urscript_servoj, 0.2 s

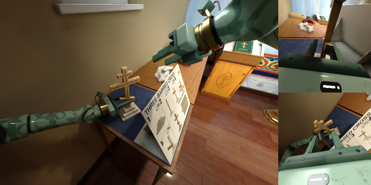R joints 108 44 -68 120 -119 80 -140, 495 -61 390, 51 58 -64, 44 -81 -39, 46. L joints 70 47 -94 95 -112 -24 10, 581 89 119, 58 -82 -4, -82 -58 -2, 46. Torso joints 285. Base. Camera 172 3 528, 75 3 -66, 4 -100 0
servoj([1.8866, 0.7664, -1.1819, 2.0887, -2.0733, 1.3905, -2.4432]) # right
rq_move(148) # right
servoj([1.2297, 0.8265, -1.6411, 1.6573, -1.9535, -0.4224, 0.1676]) # left
rq_move(148) # left
set_torso([0.285])
set_base([0.000, 0.000, 0.0000])

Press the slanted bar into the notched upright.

servoj([1.2193, 0.8190, -1.6267, 1.6536, -1.9412, -0.4115, 0.1447]) # left
